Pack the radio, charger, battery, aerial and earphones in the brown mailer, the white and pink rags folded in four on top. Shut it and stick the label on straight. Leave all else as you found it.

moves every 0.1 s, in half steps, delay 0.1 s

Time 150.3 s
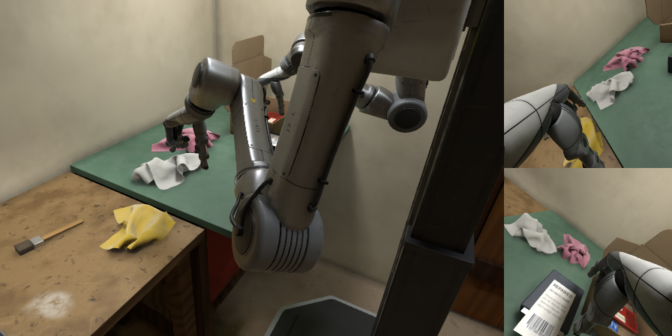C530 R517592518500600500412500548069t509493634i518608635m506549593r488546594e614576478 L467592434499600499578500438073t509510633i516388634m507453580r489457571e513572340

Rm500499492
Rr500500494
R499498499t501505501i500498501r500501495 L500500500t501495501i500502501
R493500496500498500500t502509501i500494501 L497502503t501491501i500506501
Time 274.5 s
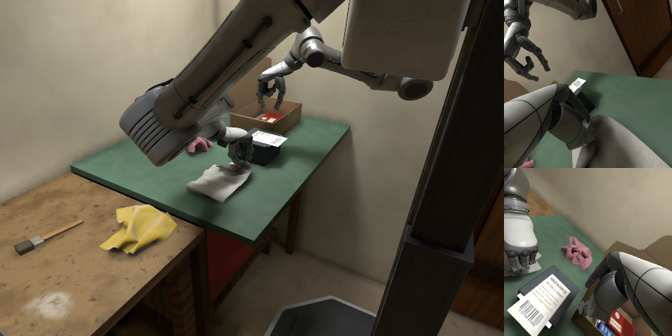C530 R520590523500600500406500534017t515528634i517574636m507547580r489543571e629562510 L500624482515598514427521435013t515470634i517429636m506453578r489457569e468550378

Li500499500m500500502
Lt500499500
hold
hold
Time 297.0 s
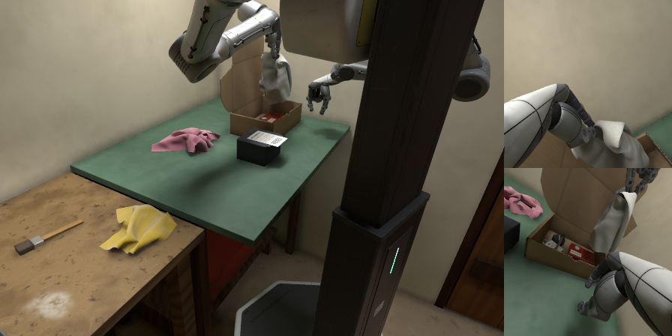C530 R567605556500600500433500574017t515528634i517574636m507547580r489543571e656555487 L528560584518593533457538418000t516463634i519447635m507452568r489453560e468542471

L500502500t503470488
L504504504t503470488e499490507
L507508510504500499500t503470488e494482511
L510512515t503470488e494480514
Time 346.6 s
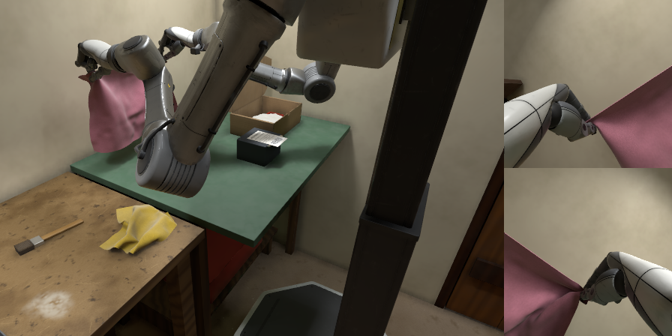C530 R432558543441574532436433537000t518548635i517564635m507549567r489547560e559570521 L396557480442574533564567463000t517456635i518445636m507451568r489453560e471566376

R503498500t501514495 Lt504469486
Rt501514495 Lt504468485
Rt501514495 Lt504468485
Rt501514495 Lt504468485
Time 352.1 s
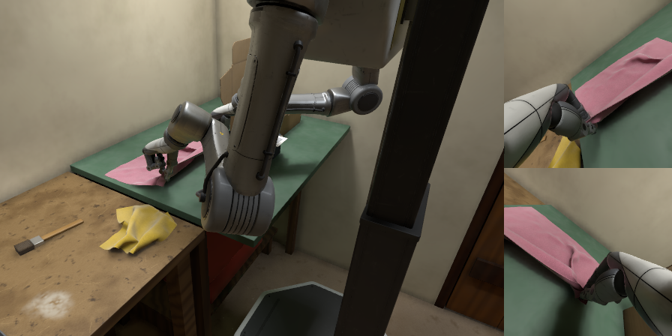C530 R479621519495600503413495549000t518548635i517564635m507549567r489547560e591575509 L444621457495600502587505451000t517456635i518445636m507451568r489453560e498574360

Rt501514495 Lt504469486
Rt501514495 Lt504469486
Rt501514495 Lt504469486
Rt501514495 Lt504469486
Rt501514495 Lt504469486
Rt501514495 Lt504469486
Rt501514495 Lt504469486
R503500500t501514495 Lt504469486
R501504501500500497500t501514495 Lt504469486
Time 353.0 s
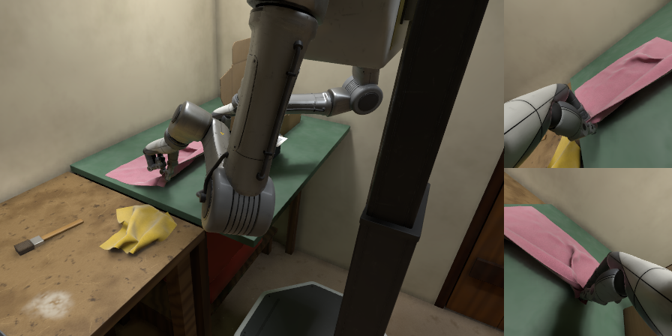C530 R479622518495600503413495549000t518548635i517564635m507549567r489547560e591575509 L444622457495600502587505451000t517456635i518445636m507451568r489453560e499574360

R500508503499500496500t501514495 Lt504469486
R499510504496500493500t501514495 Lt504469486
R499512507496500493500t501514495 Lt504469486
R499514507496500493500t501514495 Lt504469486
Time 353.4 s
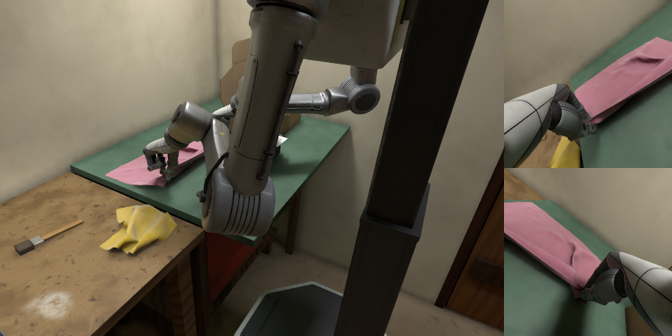C530 R479624520500600500413500549000t518548635i517564635m507549567r489547560e589575511 L444622457495600502587505451000t517456635i518445636m507451568r489453560e499574360

R500512506496500493500t501514495 Lt504469486
R501508504497500494500t501514495 Lt504469486
R501504501499500496500t501514495 Lt504469486
Rt501514495 Lt504469486
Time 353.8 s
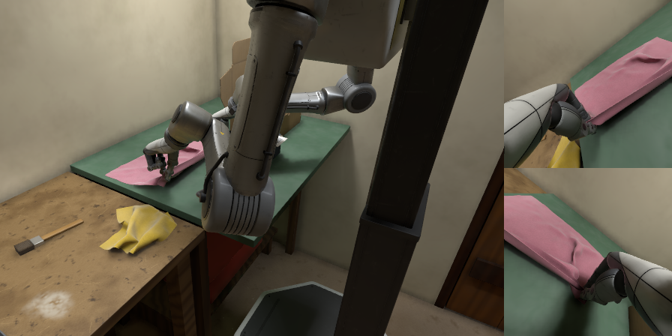C530 R479627520504600498413505549000t518548635i517564635m507549567r489547560e587575512 L444622457495600502587505451000t517456635i518445636m507451568r489453560e499574360

Rt501514495 Lt504469486
Rt501514495 Lt504469486
Rt501514495 Lt504469486
Rt501512495i502488496m500500501 Lt504469486
Rt500501498i501496498m499500503r500498504 Lt504469486
Rt497486500i499506500m500497507r500497508 Lt504469486
Rt497479499i499512500m499500508r500499508 Lt504469486
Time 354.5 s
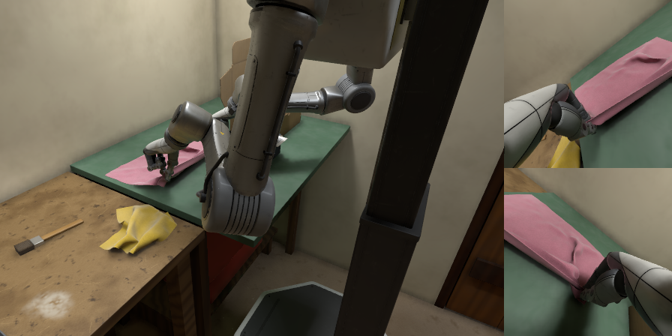C530 R479627520505600498413505549000t518545634i517564635m507548570r489545564e587575512 L444622457495600502587505451000t517456635i518445636m507451568r489453560e499574360

Rt497478499i499513500m500499505r500499506 Lt504469486
Rt498488499i499507500m500500503r500499504 Lt504469486
Rt499496500m500500502r500499503 Lt504469486
Rm500500502 Lt504469486
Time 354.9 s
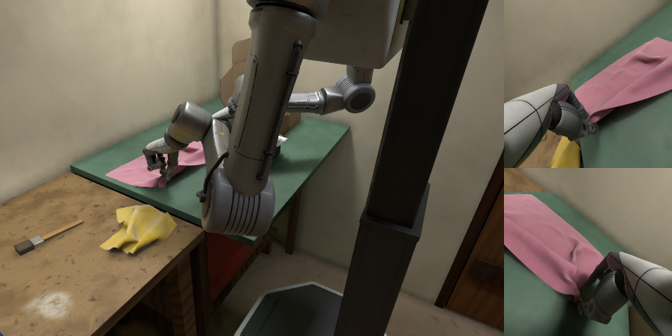C530 R479627520505600498413505549020t514526634i516576635m507547577r489543571e587575512 L444622457495600502587505451000t517456635i518445636m507451568r489453560e499574360

Rm500500502 Lt504469486
Rm500500502 Lt504469486
Rm500500502 Lt504469486
Rm500500502 Lt504469486
Lt504469486
Lt504469486
Lt504469486
R500496500 Lt504469486
R500492500499500499500 Lt504469486
R500486500499500496500 Lt504469486
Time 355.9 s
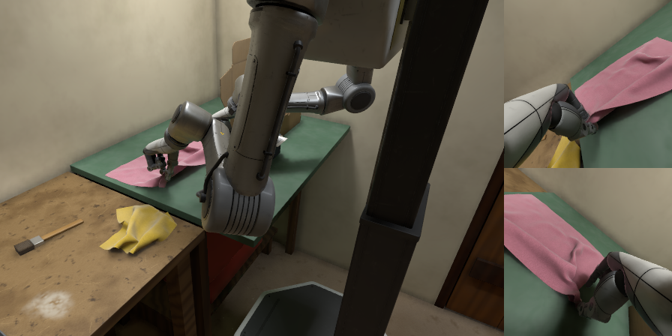C530 R479626520505600497413506549019t515526634i516576635m507546580r489544571e586575512 L444622457495600502587505451000t517456635i518445636m507451568r489453560e499574360

R499478499499502496500 Lt504469486
R496470499497502494500 Lt504469486
R496466499496500493500 Lt504469486
R496464499494500492500 Lt504469486
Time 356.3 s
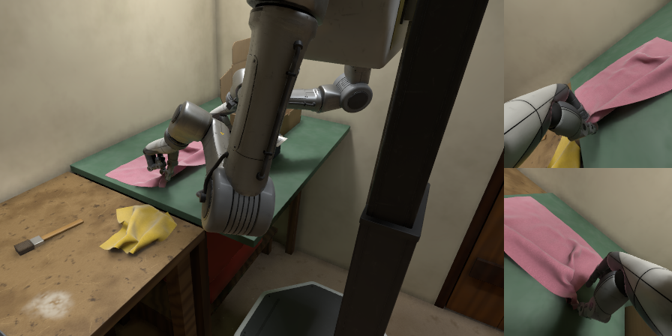C530 R478622520508600496414509550019t515526634i516576635m507546580r489544571e584575513 L444622457495600502587505451000t517456635i518445636m507451568r489453560e499574360

R496466499494500492500 Lt504469486
R496472499496500493500 Lt504469486
R497480500 Lt504469486
R499486499499500496500 Lt504469486
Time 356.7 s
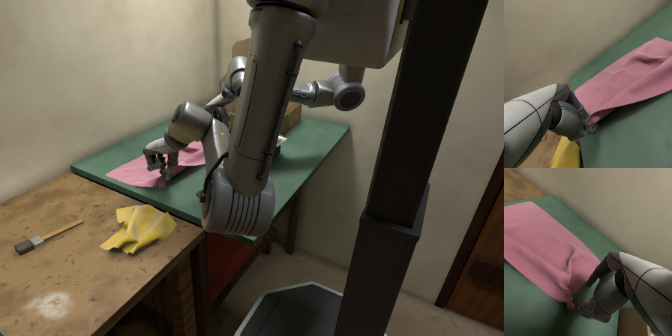C530 R477615520514599492414516549019t515526634i516576635m507546580r489544571e579574515 L444622457495600502587505451000t517456635i518445636m507451568r489453560e499574360

Lt504469486
Lt504469486
R501498499 Lt504469486
Lt504469486
Lt504469486
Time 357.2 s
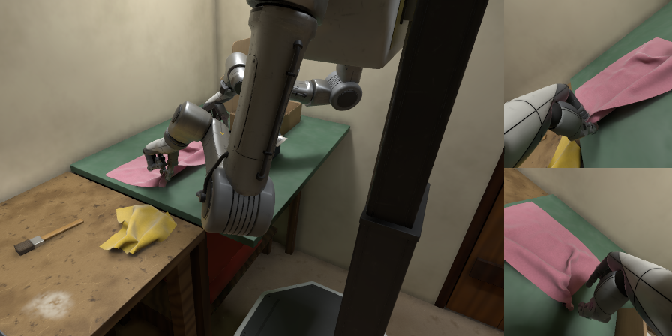C530 R477614520515598491415518549019t515526634i516576635m507546580r489544571e578574516 L444622457495600502587505451000t517456635i518445636m507451568r489453560e499574360

Lt504469486
Lt504469486
Lt504469486
R503500500t500502500i500498500 Lt504469486
R504504499t501505500i500496500 Lt504469486
R508508497i500496500 Lt504469486
R513514496t500502500 Lt504469486
R516518496501498501500t501510498i502490498m500501498r500500498 Lt504469486
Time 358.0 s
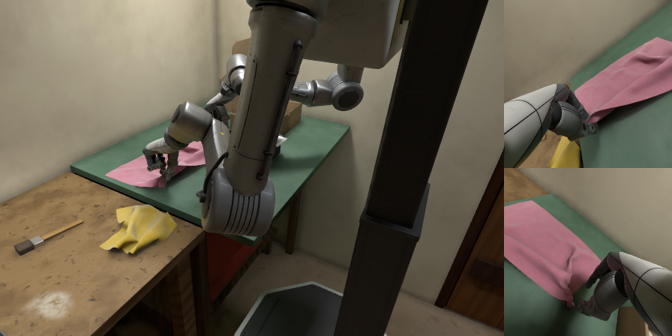C530 R478616520515598491415518549013t515530634i516572635m507546580r489544571e579574515 L444622457495600502587505451000t517456635i518445636m507451568r489453560e499574360

R517524494t500501500i500498500m500501500r500500499 Lt504469486
R517528494t500505499i500495499e517500500 Lt504469486
R513530493t499495501i499504501r500500501 Lt504469486
R510530496 Lt504469486
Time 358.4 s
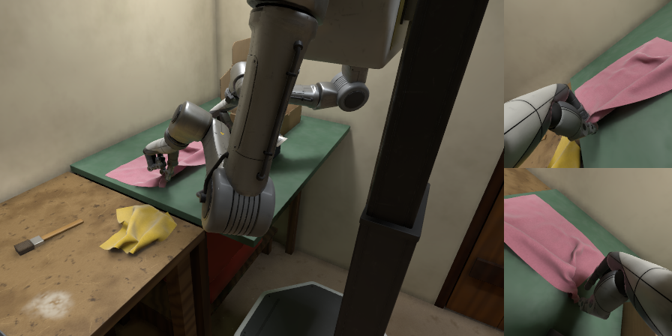C530 R481622518515599492414517548007t516534633i517567635m507547580r489544571e583574514 L444622457495600502587505451000t517456635i518445636m507451568r489453560e499574360

R506526497 Lt504469486
R503522497 Lt504469486
R501514499 Lt504469486
R501510499 Lt504469486
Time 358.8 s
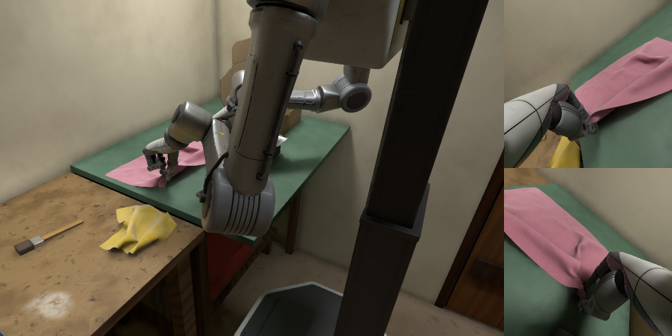C530 R482627518515599492414517548012t515530634i517570635m507548580r489544571e584575513 L444622457495600502587505451000t517456635i518445636m507451568r489453560e499574360

Lt504469486
Lt504469486
Lt504469486
Lt504469486
Rt501503500i500498500 Lt504469486
Rt501505500i500496500 Lt504469486
Ri500496500 Lt504469486
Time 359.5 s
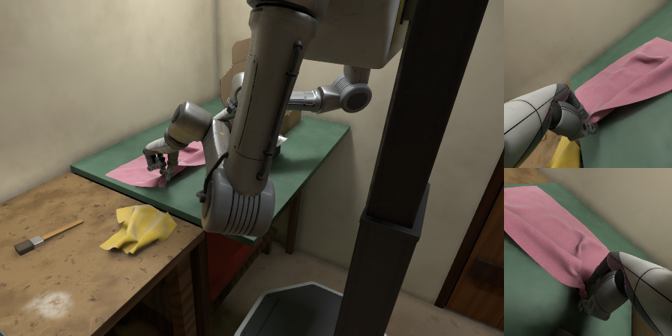C530 R482628518515599492414517548012t515531634i517570635m507548580r489544571e584575513 L444622457495600502587505451000t517456635i518445636m507451568r489453560e499574360

Rt500504500i500496500 Lt504469486
Rt500504500i500496500 Lt504469486
Ri501496500 Lt504469486
Rt501504500i501495500 Lt504469486
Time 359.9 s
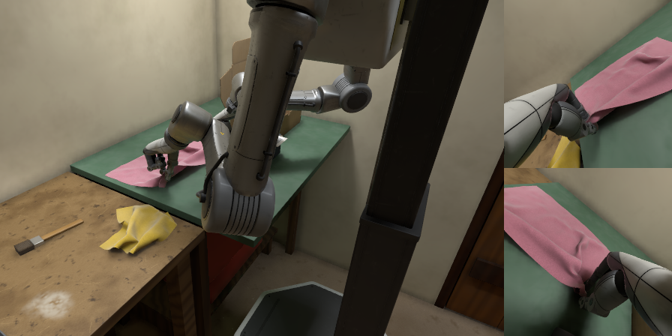C530 R482628518515599492414517548004t516536634i517565635m507548580r489544571e584575513 L444622457495600502587505451000t517456635i518445636m507451568r489453560e499574360

Rt501504500i501495500 Lt504469486
Ri500495500 Lt504469486
Rt500504500i500495500 Lt504469486
Rt500504500i500495500 Lt504469486
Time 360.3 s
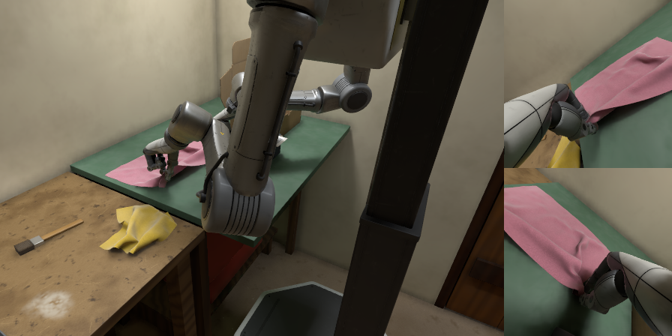C530 R482628518515599492414517548000t517541634i518559636m507548580r489544571e584575513 L444622457495600502587505451000t517456635i518445636m507451568r489453560e499574360

Rt501504500i501495499 Lt504469486
R501500499t501506500i501494499 Lt504469486
Rt501507499i501493498 Lt504469486
R501500499499500501500t501511496i502489496 Lt504469486
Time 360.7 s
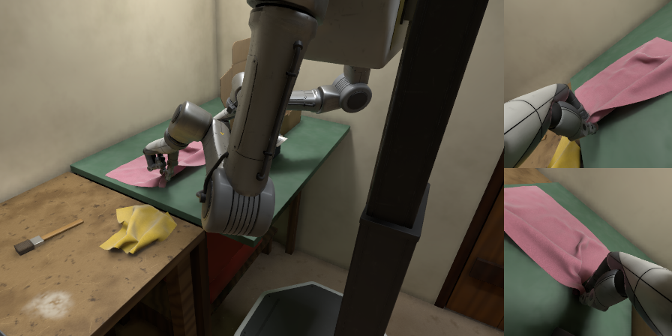C530 R482628518515599492414517548000t517542636i518558636m507548580r489544571e584575513 L444622457495600502587505451000t517456635i518445636m507451568r489453560e499574360

Rt503523491i504477491m500500497r500500497 Lt504469486
Rt504533485i506468484 Lt504469486
R501500499t504535485i506469484m500500496r500500497 Lt504469486
Rt504534485m500500497r500500497 Lt504469486
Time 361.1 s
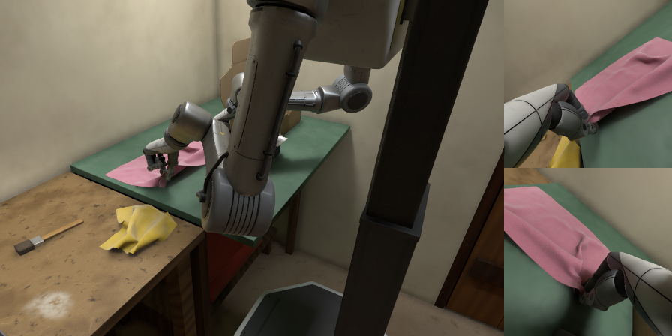C530 R482628518514599491414517548000t517541635i518556636m507548577r489544569e584575513 L444622457495600502587505451000t517456635i518445636m507451568r489453560e499574360

Rt504534485m500500497r500500497 Lt504469486
Rt504533485m500500497r500500497 Lt504469486
Rt504533485m500500497r500501497 Lt504469486
Rt504533486m500500497r500501497 Lt504469486
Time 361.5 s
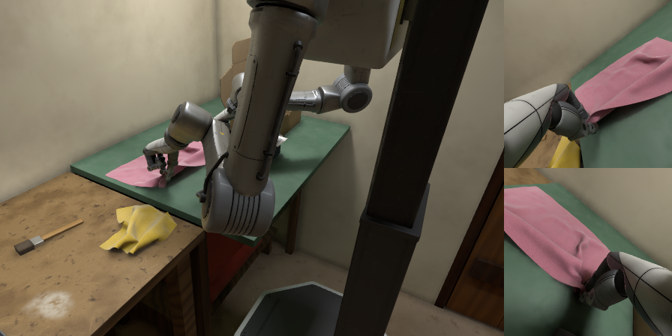C530 R482628518514599491414517548000t517542635i518557636m507548573r489544565e584575513 L444622457495600502587505451000t517456635i518445636m507451568r489453560e499574360

Rt504533486m500500497r500501497 Lt504469486
Rt504533486m500500497r500501497 Lt504469486
Rt504533486m500500497 Lt504469486
Rt504533485m500501498r500501499 Lt504469486
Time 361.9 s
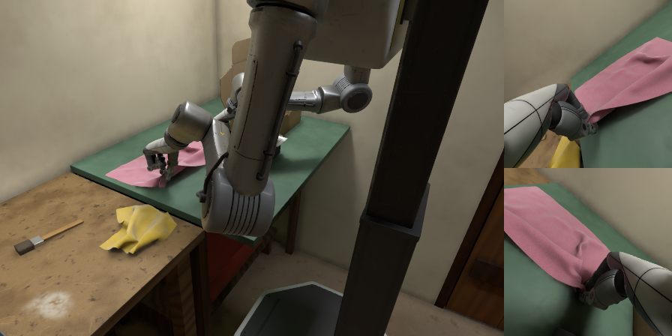C530 R482628518514599491414517548000t517542635i518557636m507548570r489545561e584575513 L444622457495600502587505451000t517456635i518445636m507451568r489453560e499574360

Rt504533485r500501499 Lt504469486
Rt504532485m500501499 Lt504469486
Rt504532485 Lt504469486
Rt504532485 Lt504469486
Rt504532485 Lt504469486
Rt504532486 Lt504469486
Rt504532486 Lt504469486
Rt504532486 Lt504469486
R503498500t504532486 Lt504469486
R503492500t504532485 L501496499t504469486
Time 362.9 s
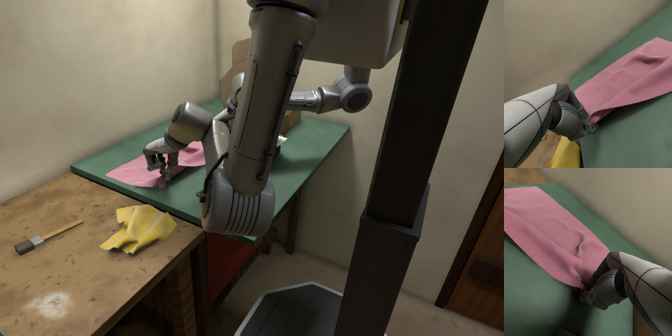C530 R482628518514599491414517548000t517542635i518557636m507549567r489546560e584575513 L444622457495600502587505451000t517456635i518445636m507451568r489453560e499574360

R504486501t504532485 L500494497t504469486
R504482501499500499500t504533486 L500494497500500497500t504469486
R506476503501500499500t504532486 L500492497t504469486
R506472506504500499500t504532486 L499490496499500499500t504469486
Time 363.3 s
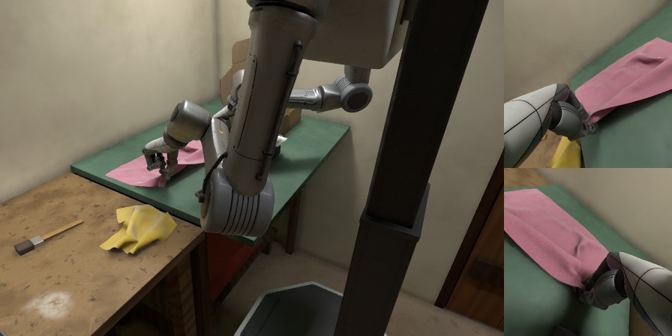C530 R482624518515599491414517548000t517543635i518558636m507549567r489546560e585575513 L444620456497600502587504451000t517456635i518445636m507451568r489453560e498573360

R507470504510500499500t504532485 L497490494497500497500t504469486
R507470504516500498500t504532485 L499490496t504469486
R509472506518500498500t504532485 L499488496497500497500t504469486
R509476506518500498500t504532485 L500490494t504469486
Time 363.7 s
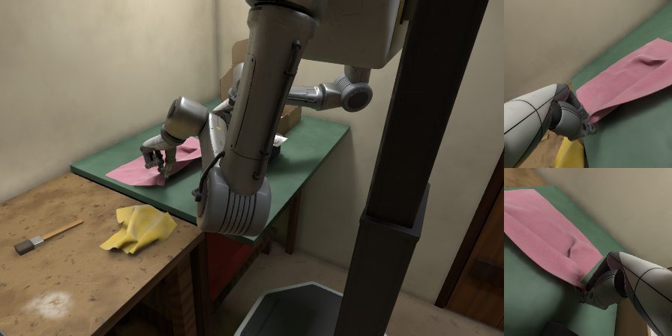C530 R484618520516599501414513550000t517543635i518558636m507549567r489546560e585574514 L443618455499600500587501451000t517456635i518445636m507451568r489453560e496573360

R507480504516500498500t504532485 L501492496500500497500t504469486
R504484501510498499500t504532486 L500494497t504469486
R503490500507498499500t504532486 Lt504469486
R503496500t504532485 Lt504469486
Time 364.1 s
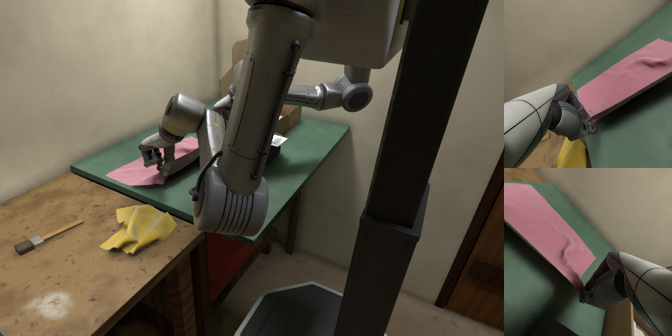C530 R485615521517598510414510550000t517543635i518558636m507549567r489546560e585574514 L443617455500600501587500451000t517456635i518445636m507451568r489453560e496573360

Rt504532485 L501498499t504469486
Rt504532485 Lt504469486
Rt504532486 Lt504469486
Rt504532486 Lt504469486
